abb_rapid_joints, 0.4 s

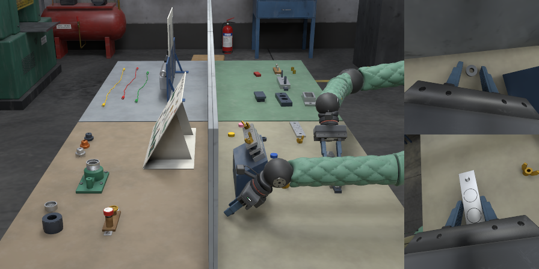R joints 79 7 -80 83 -88 59 -23, 779 331 955, -5 64 -76, 100 6 -1, 40. L joints 76 42 -72 41 -85 47 -27, 1132 603 897, 67 -20 -72, -28 -96 0, 40. Torso joints 623. Camera 1111 2035 1730, 7 -92 -38, -100 -7 -1
T_ROB_R: MoveAbsJ [78.9,7.3,-80.4,82.8,-87.5,58.7,-23.1], vmax, fine, tool0;
T_ROB_R: g_MoveTo 39.6;
T_ROB_L: MoveAbsJ [76.4,42.4,-71.6,41.3,-85.4,46.8,-26.7], vmax, fine, tool0;
T_ROB_L: g_MoveTo 39.7;
Set_torso [623.0];

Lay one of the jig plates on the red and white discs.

T_ROB_R: MoveAbsJ [78.3,7.4,-80.6,82.7,-87.8,58.3,-23.5], vmax, fine, tool0;
T_ROB_R: g_MoveTo 23.7;
